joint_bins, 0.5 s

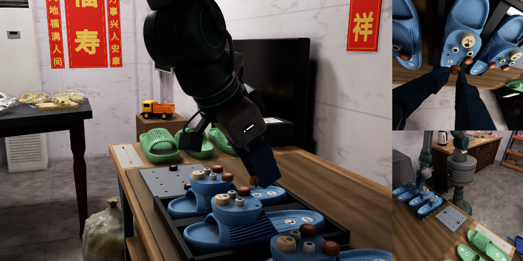R joints -25 38 125 -38 -21 41, 520 292 133, 39 43 -81, -47 85 23, 17. Torso joints 264. Camera 489 -287 322, -11 97 -22, 99 11 0

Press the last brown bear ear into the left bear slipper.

132 132 127 128 125 124 40 128
